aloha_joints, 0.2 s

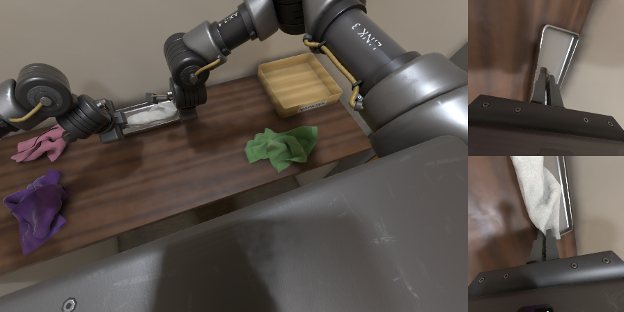R joints 94 4 -117 97 -55 -31 88, 591 -11 91, 53 14 -83, 84 -1 54, 4. L joints 70 30 -77 105 -83 -47 66, 593 184 91, 54 -1 -84, 84 -1 54, 5. Torso joints 744. Base. Camera 110 -22 620, 43 -16 -89, -34 -94 0
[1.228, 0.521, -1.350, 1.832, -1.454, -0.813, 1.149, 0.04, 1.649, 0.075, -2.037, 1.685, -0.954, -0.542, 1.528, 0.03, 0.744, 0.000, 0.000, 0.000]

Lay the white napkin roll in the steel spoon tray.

[1.323, 0.482, -1.526, 1.908, -1.468, -0.712, 1.354, 0.04, 1.644, 0.115, -2.033, 1.797, -0.995, -0.529, 1.601, 0.04, 0.743, 0.000, 0.000, 0.000]
